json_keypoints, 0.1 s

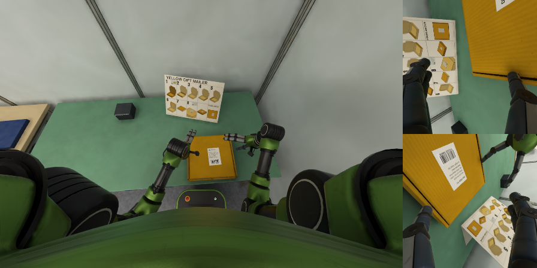R 411 -181 186, 20 76 -61, 16 59 79, 126, tips 0 -75 146, 12 74 147, -12 74 147. L 439 63 136, 72 -25 -65, -62 20 -76, 126, tips 0 75 145, 12 -74 147, -12 -74 147. Base. Head 0 62. Camera 95 -1 893, 47 0 -88, 0 -100 0
{"right": {"points": [386.7, -272.4, 259.5, 399.5, -224.2, 128.1, 422.3, -137.4, 243.4], "thumb": [0.0, -75.5, 145.6], "index": [11.5, 73.6, 146.8], "middle": [-11.5, 73.5, 146.8]}, "left": {"points": [352.6, 92.8, 213.8, 393.5, 77.7, 80.3, 483.8, 48.1, 191.2], "thumb": [0.0, 75.4, 145.4], "index": [11.5, -73.8, 146.8], "middle": [-11.5, -74.3, 147.0]}, "base": [0.0, 0.0, 0.000], "head": [-0.001, 1.081]}

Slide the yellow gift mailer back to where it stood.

{"right": {"points": [387.2, -272.2, 259.4, 399.9, -224.2, 128.0, 422.8, -137.3, 243.2], "thumb": [0.0, -75.6, 145.3], "index": [11.5, 74.0, 146.7], "middle": [-11.5, 73.9, 146.6]}, "left": {"points": [353.4, 114.8, 208.7, 395.9, 100.6, 75.5, 484.9, 70.3, 187.3], "thumb": [0.0, 82.9, 141.7], "index": [11.5, -73.7, 146.9], "middle": [-11.5, -74.2, 147.1]}}
